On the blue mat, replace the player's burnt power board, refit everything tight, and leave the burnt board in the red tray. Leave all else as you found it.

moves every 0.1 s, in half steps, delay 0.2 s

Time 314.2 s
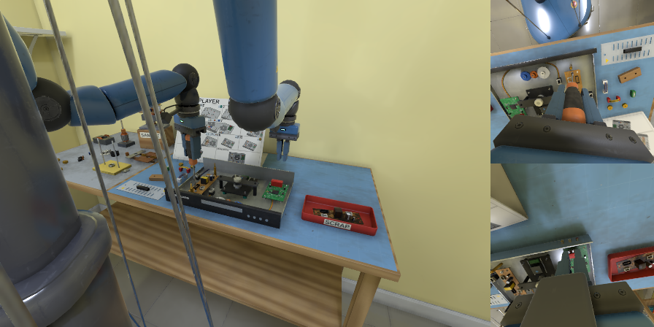C525 R535583436500600500593500464011e505521361 L459571414499600501432499573029e407520354

L500506500500612500500
L500506500500612500500
L500506500500612498500
L498506500500612498500
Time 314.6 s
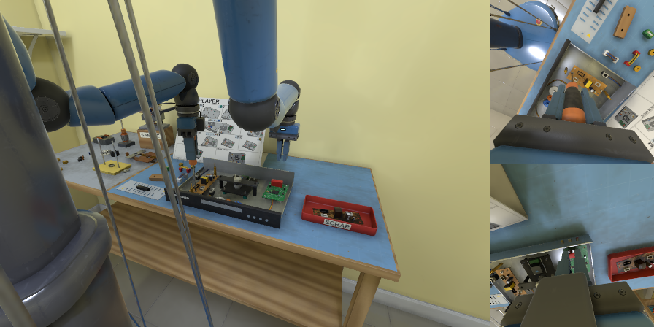C525 R535583436500600500593500464011e505521361 L459571414500600501508499600029e407520353

L500506500500612498500
L500506500500612500500
L500506500500614500500
L500506500500614500500
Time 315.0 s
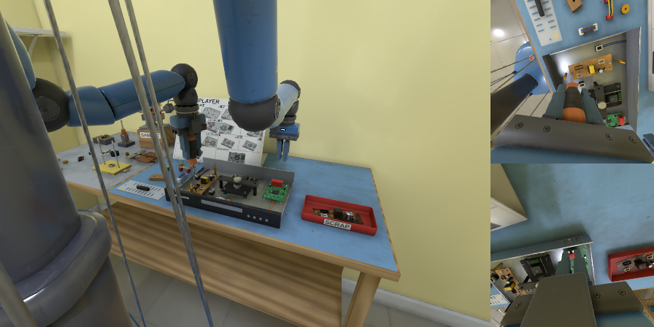C525 R535583436500600500593500464011e505521361 L459571414501600500579499561029e407520353

L500506500500612500500
L500506500500604500500
L498506500500566498500
hold
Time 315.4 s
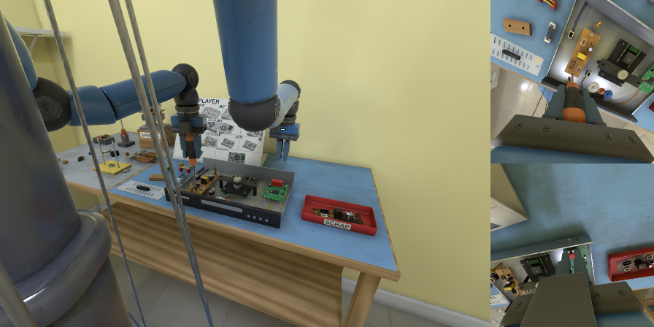C525 R535583436500600500593500464011e505521361 L459572414500600500596500473029e407520354

L500506500500506500500
hold
hold
L498498500
